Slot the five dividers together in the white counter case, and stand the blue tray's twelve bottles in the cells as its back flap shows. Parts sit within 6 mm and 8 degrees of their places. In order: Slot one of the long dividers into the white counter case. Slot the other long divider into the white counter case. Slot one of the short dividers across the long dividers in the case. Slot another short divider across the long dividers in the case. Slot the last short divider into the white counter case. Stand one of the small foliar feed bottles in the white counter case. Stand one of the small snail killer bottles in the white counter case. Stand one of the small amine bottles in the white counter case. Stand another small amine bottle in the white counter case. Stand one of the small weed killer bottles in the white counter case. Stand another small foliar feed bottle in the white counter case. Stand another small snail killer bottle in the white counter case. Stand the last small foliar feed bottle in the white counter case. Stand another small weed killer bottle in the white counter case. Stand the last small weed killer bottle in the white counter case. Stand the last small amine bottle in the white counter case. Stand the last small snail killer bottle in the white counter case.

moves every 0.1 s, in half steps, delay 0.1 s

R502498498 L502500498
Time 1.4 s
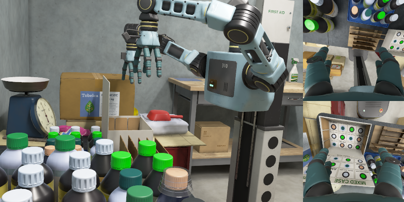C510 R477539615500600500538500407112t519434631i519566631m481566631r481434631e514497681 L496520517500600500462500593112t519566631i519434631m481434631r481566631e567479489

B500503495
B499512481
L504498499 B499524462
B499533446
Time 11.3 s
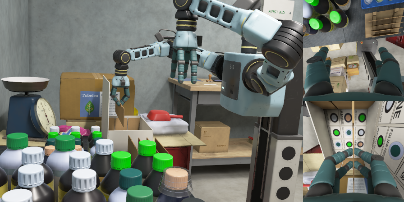C510 R464569625499600504403500475000t519494630i519506630m481506631r481494630e530501660 L524520485500600500489500599112t519566631i519434631m481434631r481566631e583493444

hold
hold
R502498500
hold
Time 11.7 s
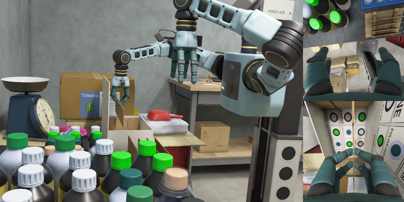C510 R464569625499600505403500476000t519494630i519506630m481506631r481494630e530500660 L524520485500600500489500599112t519566631i519434631m481434631r481566631e583493444

hold
hold
hold
R502498498t500519489m500468476
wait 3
R504504499499498504500
R504510499
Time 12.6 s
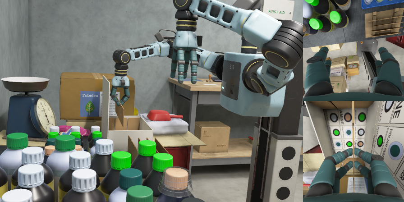C510 R464569625499600505403500476000t519494630i519506630m481506631r481494630e530500660 L524520485500600500489500599112t519566631i519434631m481434631r481566631e583493444

R504516501501498504500
R504520501
R505520497
R505518493e496518501
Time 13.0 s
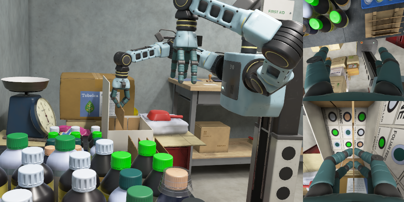C510 R464572624497600506403498475000t519494630i519506630m481506631r481494630e530501661 L524520485500600500489500599112t519566631i519434631m481434631r481566631e583493444

R503518496494500499500
R502524502490500498500
R501540506490500498500
R501556506
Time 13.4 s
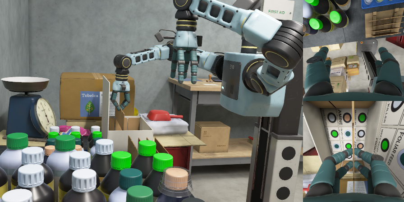C510 R464576624497600503403498475000t519494630i519506630m481506631r481494630e530504661 L524520485500600500489500599112t519566631i519434631m481434631r481566631e583493444

R501574504496500499500
R502584502
R502582502e486532488
R502574502e486526486
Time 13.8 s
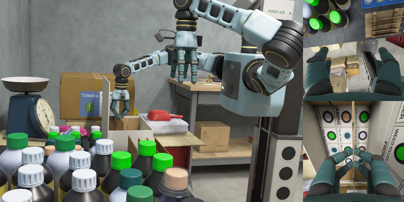C510 R464588624498600500403498475000t519494630i519506630m481506631r481494630e529509662 L524520485500600500489500599112t519566631i519434631m481434631r481566631e583493444

R502556500
R502540500
R502522500
hold
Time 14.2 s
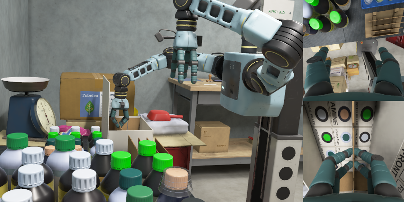C510 R464597624498600500403498475000t519494630i519506630m481506631r481494630e527513660 L524520485500600500489500599112t519566631i519434631m481434631r481566631e583493444

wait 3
R502500500t500510496i500483491m500482490r500518491
R502494500t500500501i500501500m500501500r500500501
R502478500t500498500i500502500m500502500r500498500
R502460498t500496500i500504500m500504500r500496500
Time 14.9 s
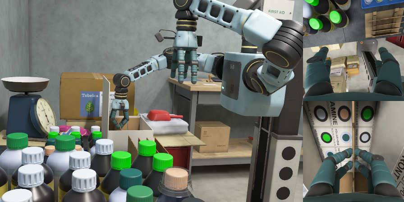C510 R464597624498600500403498475000t519492631i519508631m481508631r481492631e527513660 L524520484500600500489500599112t519566631i519434631m481434631r481566631e583493444

R506446489t500494499i500505499m500505499r500494499
R511442471t500494500i500505500m500506500r500494500
R522446439t500497500m500504500r500496500
R529456405t500499501e485474467
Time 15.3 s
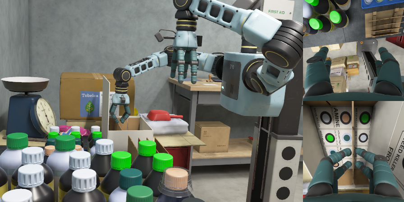C510 R465589622498600500403498475011t519486630i519513630m481513631r481486631e528510661 L524520485500600500489500599112t519566631i519434631m481434631r481566631e583493444

R537470380e476474450
R542484365500500498500
R544496361
R545502359
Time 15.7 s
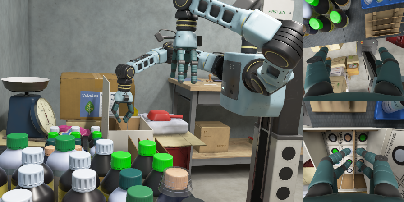C510 R470585603498600501403498475012t519486631i519514631m481514631r481485631e525506654 L524520484500600500489500599112t519566631i519434631m481434631r481566631e583493444

R544506361498500498500e469500414
R544506361e472498407
R544506361
R544506361
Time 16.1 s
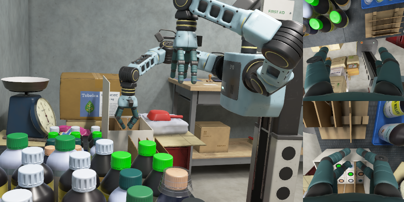C510 R477586580499600501403499475012t519486631i519514631m481514631r481485631e520506641 L524520484500600500489500599112t519566631i519434631m481434631r481566631e583493444

R544508361498500498500
R542508363
R538508374e500518397
R536508390e505518406
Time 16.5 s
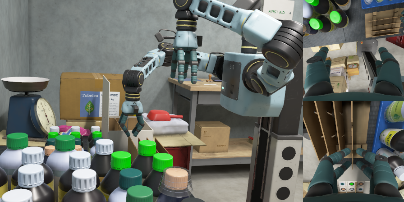C510 R484587557500600501403501475012t519486631i519514631m481514631r481485631e517508624 L524520484500600500489500599112t519566631i519434631m481434631r481566631e583493444

R527508419e507514428
R519506444e506514448
R511504471
hold
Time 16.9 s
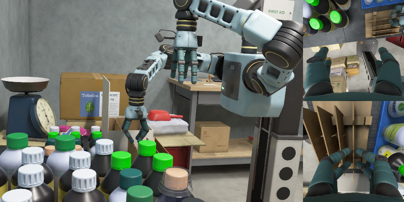C510 R488588543500600501403501475012t519486631i519514631m481514631r481485631e518510610 L524520484500600500489500599112t519566631i519434631m481434631r481566631e583493444

hold
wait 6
R501500504
hold
hold
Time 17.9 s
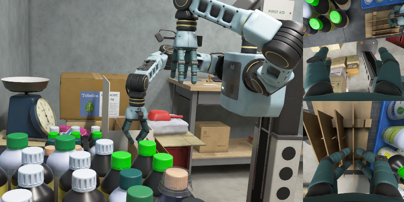C510 R488589542500600500403500475012t519486631i519514631m481514631r481485631e518511609 L524520484500600500489500599112t519566631i519434631m481434631r481566631e583493444

R501498504
hold
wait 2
R502510500
R502520500
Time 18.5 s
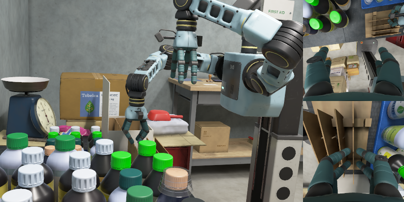C510 R488589542500600500403500475012t519486631i519514631m481514631r481485631e518511609 L524520484500600500489500599112t519566631i519434631m481434631r481566631e583493444

R502530500
R502532502498500502500t500505500i500496500m500496500r500505500
R502528502
R502520502t500505500i500496500m500496500r500505500
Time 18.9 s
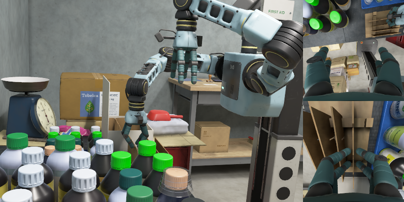C510 R488593542500600500403500475008t519488631i519513631m481513631r481487631e518513609 L524520484500600500489500599112t519566631i519434631m481434631r481566631e583493444

R502512502t500505500i500496500m500496500r500505500
Rt500505500i500496500m500496500r500505500
Rt500502500i500496500m500496500r500505500
Rt500504498i500494498m500494498r500506498
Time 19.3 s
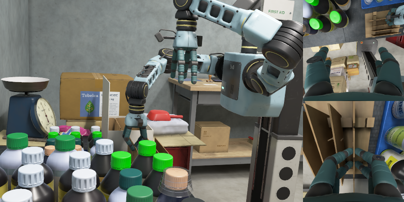C510 R488595542500600499403499475000t519493632i519509631m481509631r481493631e518515609 L524520484500600500489500599112t519566631i519434631m481434631r481566631e583493444

R502500502t500513493i500481490m500481490r500518490
Rt500521487i500470480m500470480r500529480
R502488502t500522486i500467477m500468477r500532477
R502468502
R501440506m500469478e501466506
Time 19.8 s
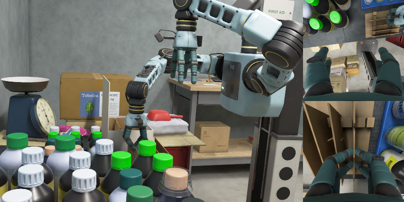C510 R488596542500600499403500475000t519495630i519508630m481507630r481495630e518515609 L524520484500600500489500599112t519566631i519434631m481434631r481566631e583493444

R502418514
R501404533502500500500
R499396557
R495402580
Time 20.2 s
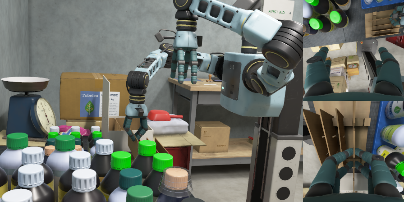C510 R488584544499600499403499475000t519495630i519508630m481507630r481495630e518508612 L524520484500600500489500599112t519566631i519434631m481434631r481566631e583493444

R494418602502500498500e508450588
R491438618504500499500e513458595
R490456628e518468602
R489472636504500499500e522482605
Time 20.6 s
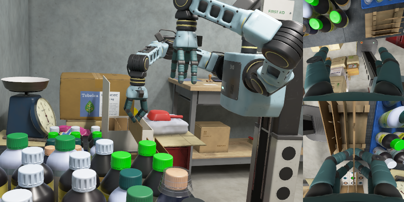C510 R487570558499600500403499475000t519495630i519508630m481507630r481495630e519499626 L524520484500600500489500599112t519566631i519434631m481434631r481566631e583493444

R488484640504500499500e526492605
R487494644504500499500e530498602
R487498644504500501500
R489502644506500501500
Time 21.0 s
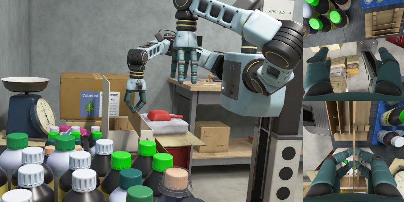C510 R484566580499600502403500475000t519495630i519508630m481507630r481495630e524496644 L524520484500600500489500599112t519566631i519434631m481434631r481566631e583493444

R492504642
R492506642
R492508640504500499500e550518579
R491510634e548516566
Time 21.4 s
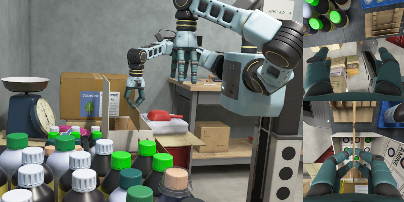C510 R483567603498600504403499475000t519495630i519508630m481507630r481495630e531498660 L524520484500600500489500599112t519566631i519434631m481434631r481566631e583493444

R493510620
R497512597t500520488i500468477
R497510568
R499508542
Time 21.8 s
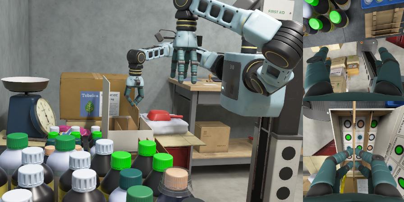C510 R481568623499600504403500475000t519495630i519508630m481507630r481495630e539501671 L524520485500600500489500599112t519566631i519434631m481434631r481566631e583493444

hold
hold
hold
hold
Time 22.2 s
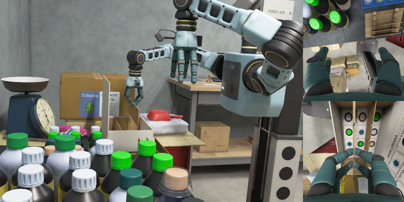C510 R481569629499600505403500475000t519495630i519507630m481507630r481495630e541503673 L524520485500600500489500599112t519566631i519434631m481434631r481566631e583493444

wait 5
R502500498
hold
hold
hold
R504502501499500504500
R506508499497498506500
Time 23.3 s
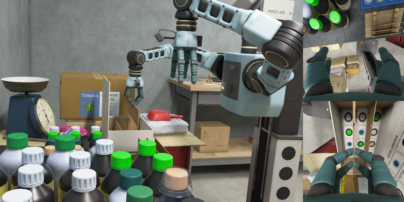C510 R481569628499600505403500475000t519495630i519507630m481507630r481495630e540503673 L524520485500600500489500599112t519566631i519434631m481434631r481566631e583493444

R506514499
R506520499
R505520497500500500500
R505518493
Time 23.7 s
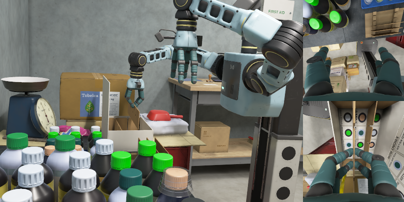C510 R481572628497600504403498474000t519495630i519507630m481507630r481495630e541504674 L524520485500600500489500599112t519566631i519434631m481434631r481566631e583493444

R503518496496500499500
R502522502490500498500
R501538506
R501556506492500499500
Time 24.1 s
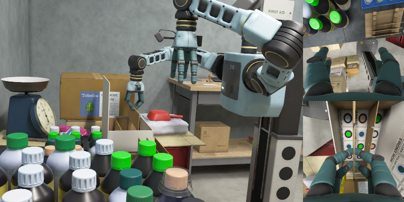C510 R481575628497600502403498474000t519495630i519507630m481507630r481495630e541505674 L524520485500600500489500599112t519566631i519434631m481434631r481566631e583493444

R501574504e485518492
R500584502e483528491
R500582502e483532491
R502574500e487534494
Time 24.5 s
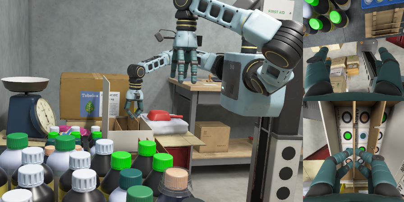C510 R481588628498600499403498474000t519495630i519508630m481507630r481495630e540508674 L524520485500600500489500599112t519566631i519434631m481434631r481566631e583493444

R502556500
R504540501t500519489i500467476r500531477
R504522501
R502510500
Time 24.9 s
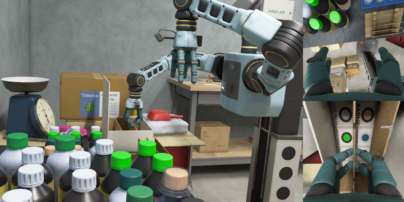C510 R481597628498600499403498474000t519495630i519507630m481507630r481495630e538513673 L524520485500600500489500599112t519566631i519434631m481434631r481566631e583493444

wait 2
R502498500t500515492i500474483m500475484r500524484
R502494500t500505498i500491496m500491496r500509496
R502478500t500499500i500501500m500501500r500499500
R502460498t500497500i500503500m500503500r500497500
